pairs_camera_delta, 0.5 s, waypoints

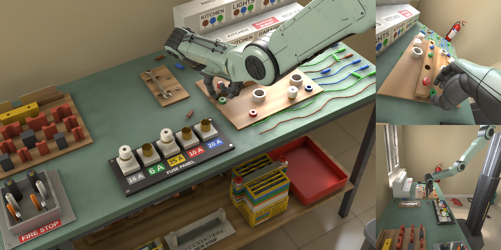R 110 -102 1385, 6 70 72, 98 -17 8, 29, tips 20 33 148, 31 80 150, 8 82 149, -13 48 79. Base. Camera 975, -6 -70 -71

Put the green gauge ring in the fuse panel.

position x=+2 y=+14 z=+14 grip=+2 thumb thumb_x=+0 thumb_y=-3 thumb_z=+0 index index_x=+0 index_y=+1 index_z=+0 middle middle_x=+0 middle_y=-1 middle_z=+0 ring ring_x=+0 ring_y=+0 ring_z=+1
